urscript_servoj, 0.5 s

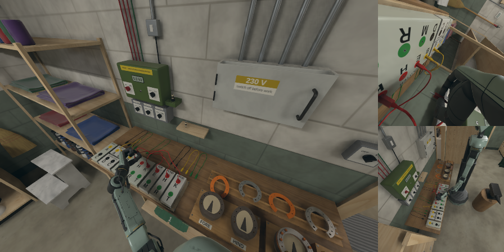R joints 22 17 86 -63 -40 -23, 644 -418 170, -8 -99 -15, 100 -8 1, 0, tips 23 41 129, 25 67 132, 8 52 81, -14 50 71. Torso joints 646. Base. Head -62 38. Camera 71 -76 839, 37 -70 -62, -88 -47 0
servoj([0.3839, 0.2926, 1.5051, -1.1019, -0.6959, -0.4100])
rq_move(255)
set_thumb([0.023, 0.041, 0.129])
set_index([0.025, 0.067, 0.132])
set_middle([0.008, 0.052, 0.081])
set_ring([-0.014, 0.050, 0.071])
set_torso([0.646])
set_base([0.000, 0.000, 0.0000])
set_head([-1.0828, 0.6638])

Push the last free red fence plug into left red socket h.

servoj([0.3846, 0.2923, 1.5070, -1.0968, -0.6965, -0.4126])
set_thumb([0.026, 0.062, 0.118])
set_index([0.029, 0.048, 0.118])
set_middle([0.008, 0.053, 0.080])
set_ring([-0.014, 0.051, 0.070])
set_base([0.000, 0.000, -0.0001])
